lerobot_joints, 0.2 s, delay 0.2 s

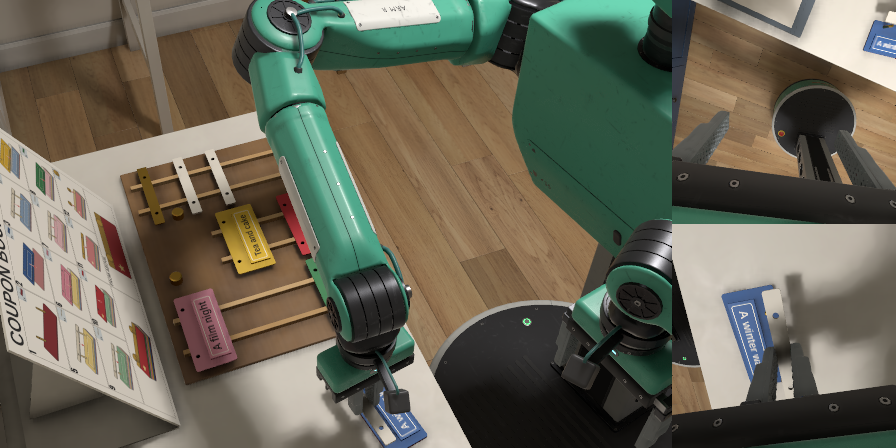R joints 106 8 -108 90 -74 75 -10, 553 61 52, -1 -1 -100, 100 -4 -1, 15. L joints 111 63 -79 127 -64 107 -111, 401 280 233, 0 0 -100, 0 -100 0, 110. Torso joints 554. Base. Camera 905 539 1059, -36 -56 -75, -84 54 0
{"right_j1.pos": 105.5, "right_j2.pos": 7.7, "right_j3.pos": -108.0, "right_j4.pos": 90.1, "right_j5.pos": -74.0, "right_j6.pos": 75.3, "right_j7.pos": -10.0, "right_grip.pos": 13, "left_j1.pos": 110.5, "left_j2.pos": 63.4, "left_j3.pos": -78.9, "left_j4.pos": 127.4, "left_j5.pos": -64.0, "left_j6.pos": 107.0, "left_j7.pos": -111.2, "left_grip.pos": 100, "t1.pos": 553.9, "forward.pos": 0.0, "left.pos": 0.0, "turn_left.pos": 0.0}

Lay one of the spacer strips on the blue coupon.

{"right_j1.pos": 105.2, "right_j2.pos": 7.8, "right_j3.pos": -108.3, "right_j4.pos": 91.8, "right_j5.pos": -74.9, "right_j6.pos": 74.3, "right_j7.pos": -8.7, "right_grip.pos": 7, "left_j1.pos": 110.5, "left_j2.pos": 63.4, "left_j3.pos": -78.9, "left_j4.pos": 127.3, "left_j5.pos": -64.0, "left_j6.pos": 107.0, "left_j7.pos": -111.2, "left_grip.pos": 100, "t1.pos": 553.9, "forward.pos": 0.0, "left.pos": 0.0, "turn_left.pos": 0.0}
